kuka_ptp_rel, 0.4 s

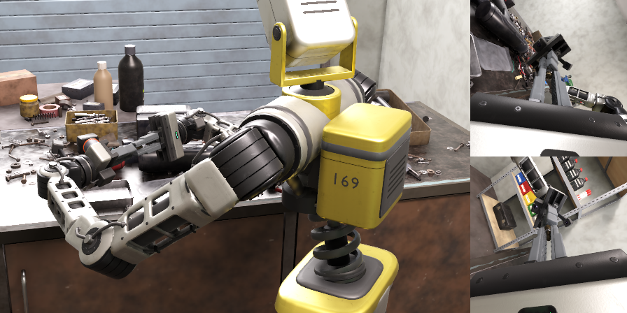R joints 25 26 -14 86 -65 72 -149, 492 -99 1015, 14 99 0, 27 -4 96, 9. L joints 47 13 -44 65 -53 67 149, 496 -67 1015, -15 -99 0, -59 9 80, 12. Torso joints 442. Camera -402 1095 1619, 44 -81 -39, -87 -48 3

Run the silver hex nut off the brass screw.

R: PTP_REL {A1 -0.08, A2 1.08, A3 -1.31, A4 0.36, A5 1.50, A6 -1.62, A7 11.70}
R: GRIP(24.1)
L: PTP_REL {A1 -0.49, A2 -0.50, A3 1.40, A4 0.28, A5 -1.71, A6 0.56, A7 -11.31}
L: GRIP(0.1)
